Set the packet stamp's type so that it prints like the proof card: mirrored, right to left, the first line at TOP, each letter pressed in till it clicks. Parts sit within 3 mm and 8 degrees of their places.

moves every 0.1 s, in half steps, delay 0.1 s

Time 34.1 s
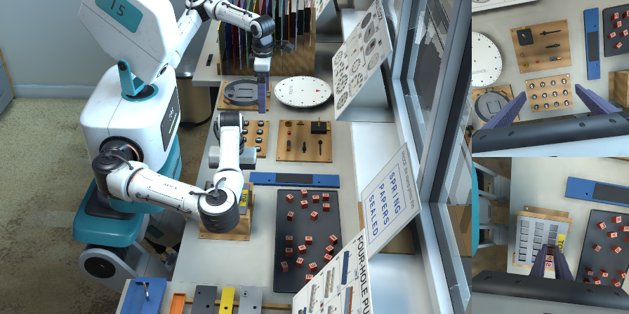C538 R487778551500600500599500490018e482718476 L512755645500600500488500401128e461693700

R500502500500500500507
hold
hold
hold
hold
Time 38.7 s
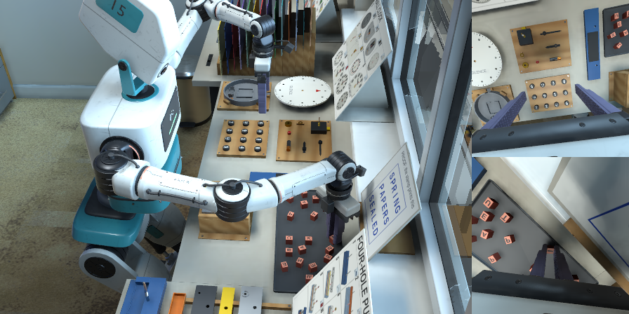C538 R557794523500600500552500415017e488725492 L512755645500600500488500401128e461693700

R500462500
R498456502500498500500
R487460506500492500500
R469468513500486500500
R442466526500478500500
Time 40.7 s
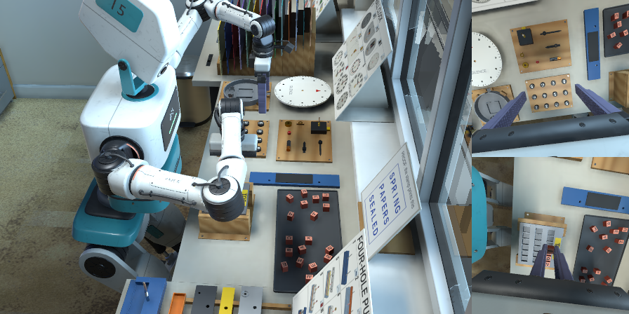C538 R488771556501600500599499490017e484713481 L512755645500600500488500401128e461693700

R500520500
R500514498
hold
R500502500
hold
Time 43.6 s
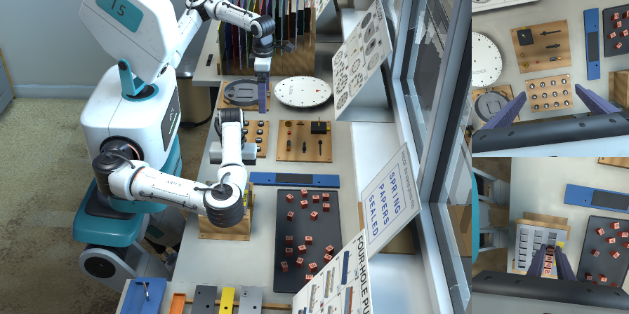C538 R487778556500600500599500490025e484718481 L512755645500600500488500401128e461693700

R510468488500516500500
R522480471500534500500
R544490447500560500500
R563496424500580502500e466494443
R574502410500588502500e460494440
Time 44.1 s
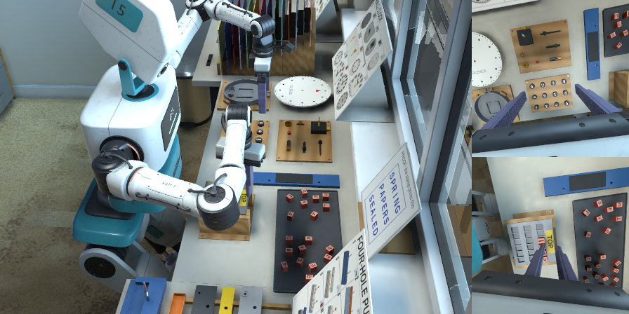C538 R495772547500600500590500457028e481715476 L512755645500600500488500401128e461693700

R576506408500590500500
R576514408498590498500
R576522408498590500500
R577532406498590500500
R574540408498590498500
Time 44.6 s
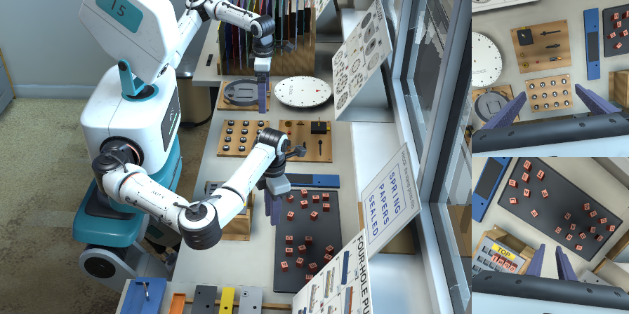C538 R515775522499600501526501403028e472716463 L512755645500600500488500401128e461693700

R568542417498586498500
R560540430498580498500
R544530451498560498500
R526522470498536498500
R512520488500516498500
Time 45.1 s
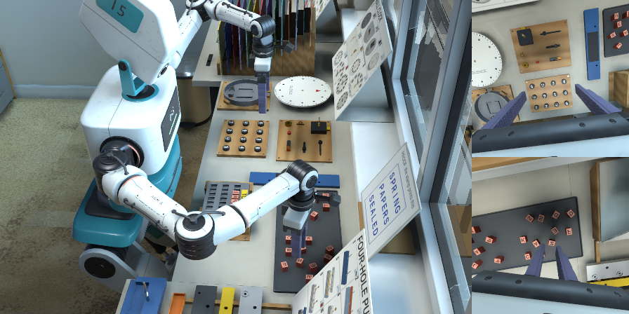C538 R530785503499600500457500409028e469720460 L512755645500600500488500401128e461693700

R504524499
R500518500498500500500
hold
hold
R500498502
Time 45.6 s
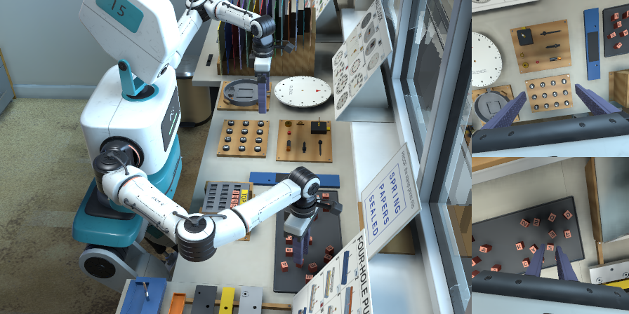C538 R531789502500600500454500411028e469722460 L512755645500600500488500401128e461693700

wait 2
R500508500
R500518500
R500524498
R500522500
R500518500
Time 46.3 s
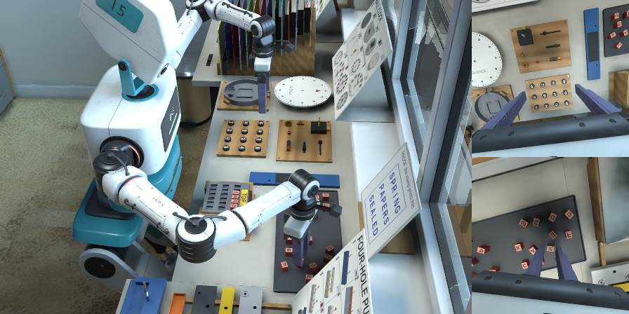C538 R531792502500600500454500411028e469723460 L512755645500600500488500401128e461693700

R500510500
R500504500
R500502500
R500500500500500500472
R500500500
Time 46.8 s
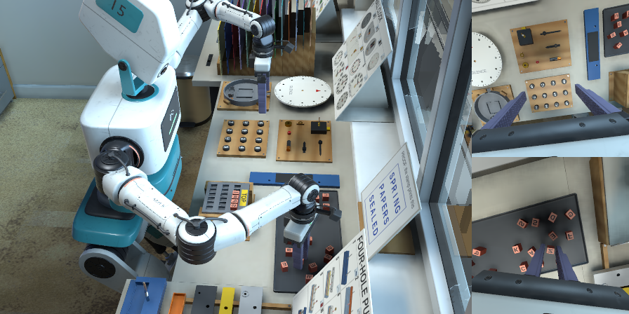C538 R531795502500600500454500411028e469724460 L512755645500600500488500401128e461693700

hold
hold
hold
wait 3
R500488500
R500476500
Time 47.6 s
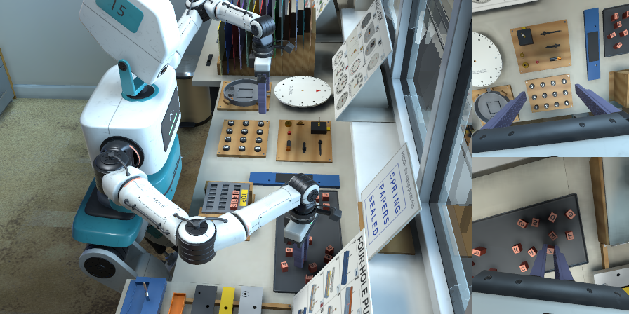C538 R531795502500600500454500411017e469724460 L512755645500600500488500401128e461693700

R500462500
R500454502500498500500
R492458511500486500500e500476498
R481466525500472500500
R463464546500450500500
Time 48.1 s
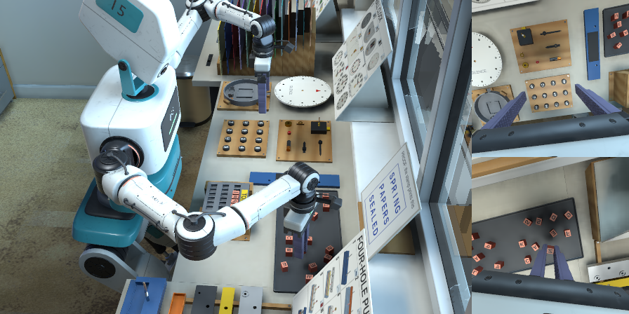C538 R531785504500600500458500409017e469720460 L512755645500600500488500401128e461693700

R448456570502432502500
R440454580500424502500
R437458584500424502500
R435466586500424502500
R435472586502424502500
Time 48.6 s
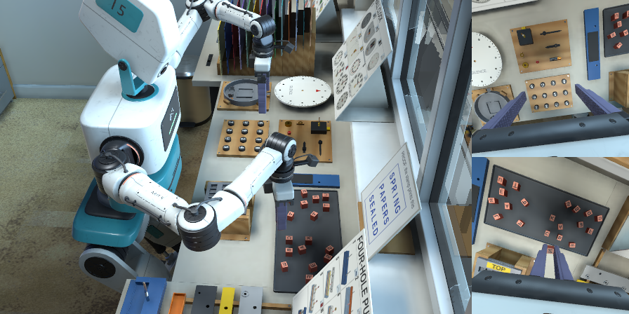C538 R517774522501600499517499401017e472715463 L512755645500600500488500401128e461693700

R437480584502424500500
R437488584502424502500e530488544
R437494586500424502500
R437498584500424500500
R443500575502426500500
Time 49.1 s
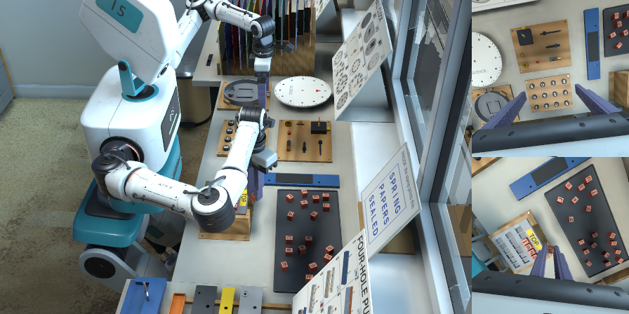C538 R500769545500600499579499438017e480712474 L512755645500600500488500401128e461693700

R451502564502432502500
R465508546502450502500
R478516529502468500500
R490522512502486500500
R497524504
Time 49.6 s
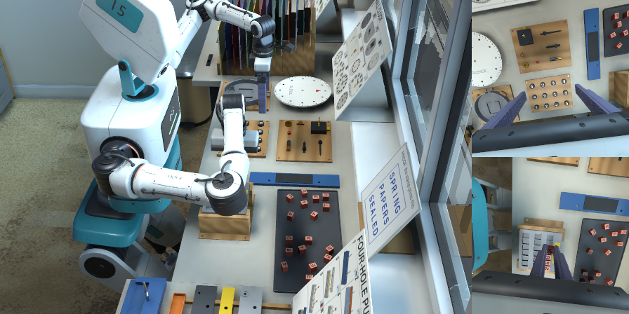C538 R488771560500600500599500488017e486713486 L512755645500600500488500401128e461693700

R500520500500500500500
R502514498
hold
R500502500
hold
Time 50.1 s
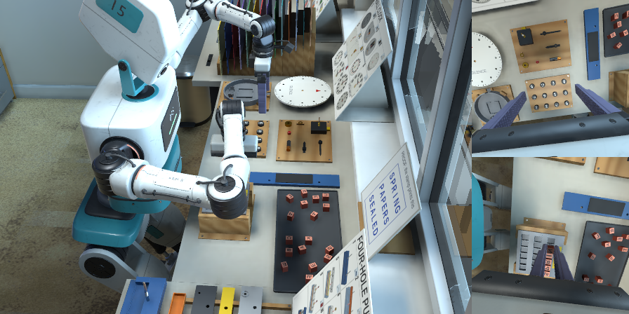C538 R488775560500600500599500490017e486716486 L512755645500600500488500401128e461693700

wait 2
R500504500
R498508500
R498508500
R500508500
R500510500
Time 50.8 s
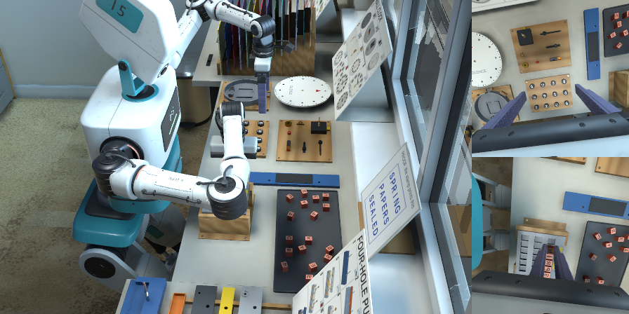C538 R488776561500600500599500490018e486717486 L512755645500600500488500401128e461693700

R500510500
R500510500
R500510500
R500514500
R500518500
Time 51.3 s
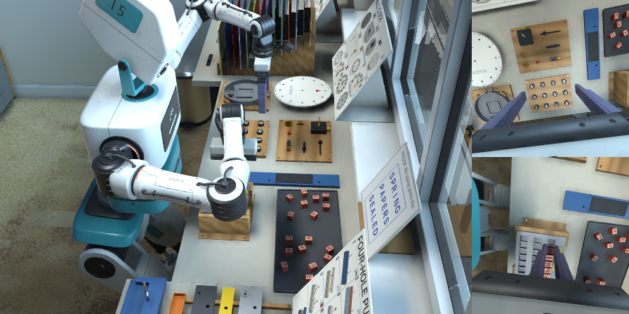C538 R488778561500600500599500490018e486717486 L512755645500600500488500401128e461693700

hold
hold
R498510500
R498504500500500500510
R498502500500500500507
hold
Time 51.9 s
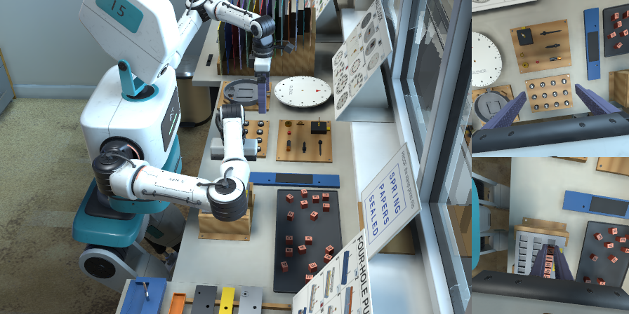C538 R488778560500600500599500489018e486718486 L512755645500600500488500401128e461693700

hold
hold
hold
R502496500
R502482500
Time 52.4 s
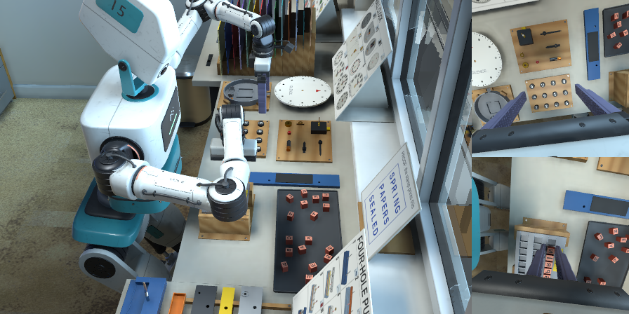C538 R488778560500600500599500490025e486718486 L512755645500600500488500401128e461693700

R502468498500500500503
R510468488500496500500
R522478471500492500500
R543490445500488500500
R561498422500484500500
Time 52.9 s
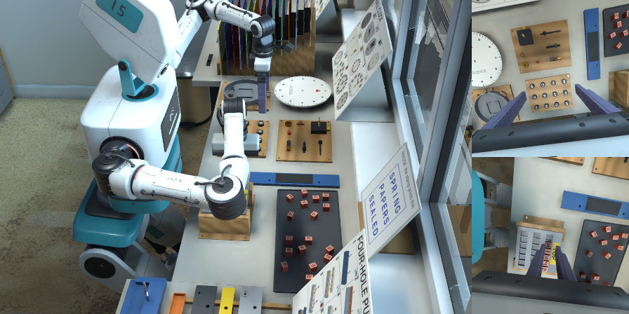C538 R490772558500600500600500493025e485715483 L512755645500600500488500401128e461693700

R574500410500480500500
R577502406498480500500
R575506406498480500500
R575510406498480500500
R577514405498480500500
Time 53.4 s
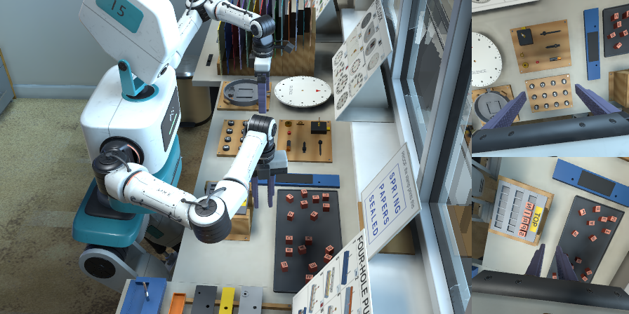C538 R509772534500600500600500510028e476717467 L512755645500600500488500401128e461693700

R577518406500480500500
R577522406500480498500
R577526405498482498500e494504491
R577530405498482498500e502502500
R576532408498480498500
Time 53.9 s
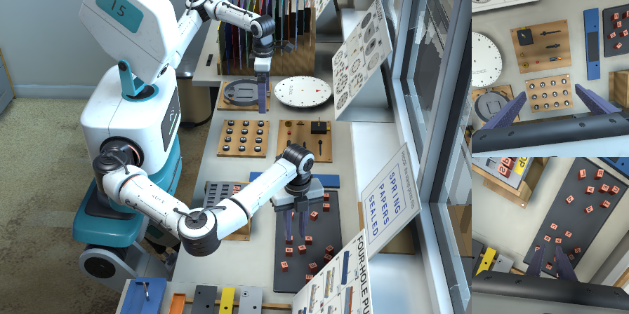C538 R530777507499600501596501528028e471720462 L512755645500600500488500401128e461693700

R568530417498480498500
R560526430498482498500
R542520451498486498500
R528516473498490498500
R514518488
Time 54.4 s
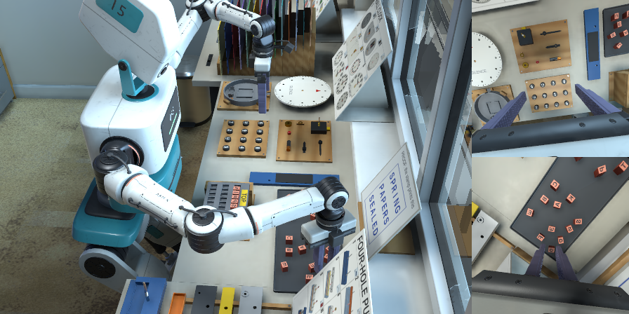C538 R546785486499600501590500543028e474721465 L512755645500600500488500401128e461693700

R504522499
R502516500
hold
hold
R500500502
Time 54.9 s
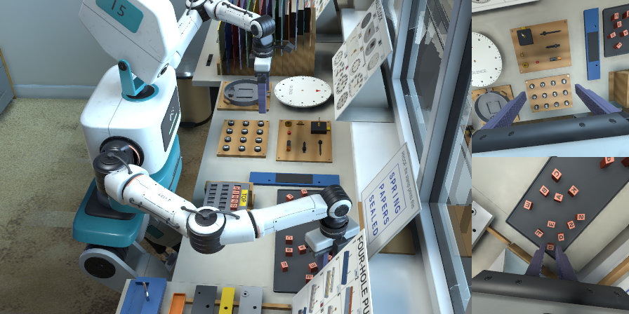C538 R548789485500600500589500545028e475723466 L512755645500600500488500401128e461693700

hold
hold
R500510500
R500520502
R500524502
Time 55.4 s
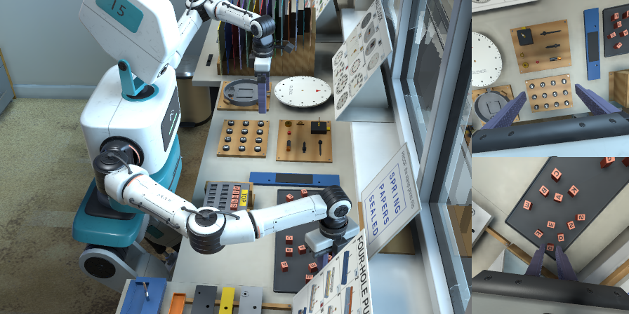C538 R548790485500600500589500545028e475723466 L512755645500600500488500401128e461693700

R500522500
R500518498
R500512500
hold
hold
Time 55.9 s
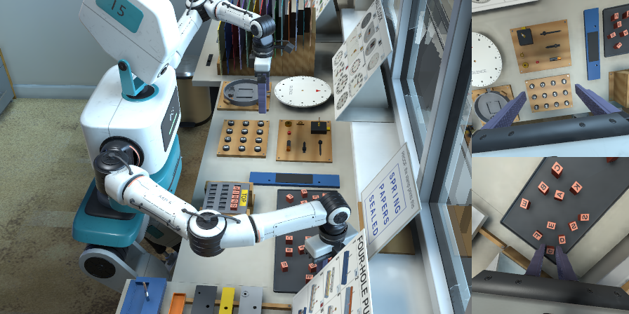C538 R548795485500600500589500545028e475726467 L512755645500600500488500401128e461693700

R500500500500500500472
hold
hold
hold
hold
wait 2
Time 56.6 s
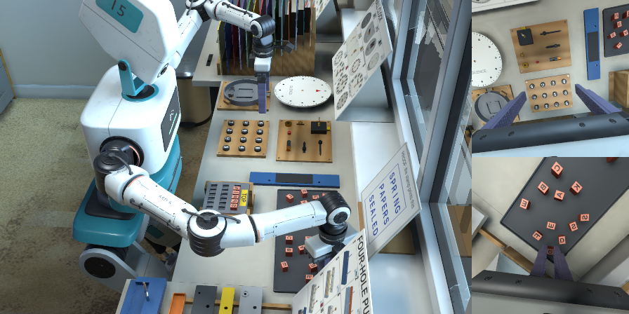C538 R548795485500600500589500545017e475726467 L512755645500600500488500401128e461693700

hold
R500488500
R500476500
R500462498
R498456502
R489460514500504500500
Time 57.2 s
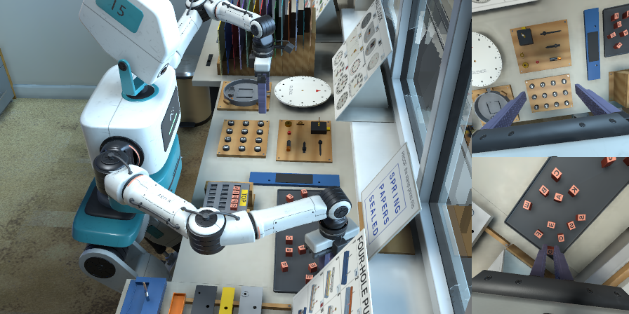C538 R548789485500600500589500545017e475724466 L512755645500600500488500401128e461693700

R478468530500508500500
R459468557500512500500
R438464582500518502500
R427462596500520502500
R424464600502520502500
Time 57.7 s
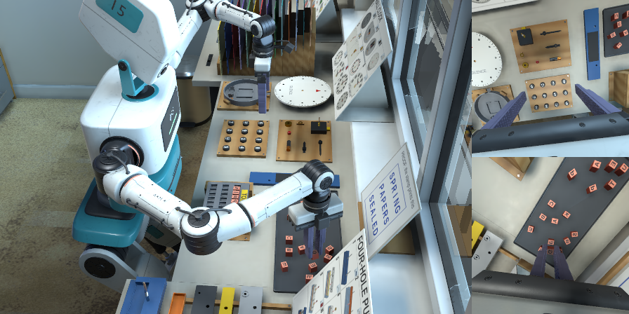C538 R537779500501600499594500534017e472720463 L512755645500600500488500401128e461693700

R424468602502520502500
R424470602502518502500
R424476604502518502500e520484524
R424480604502520502500e523480531
R424486604502520502500e528486538
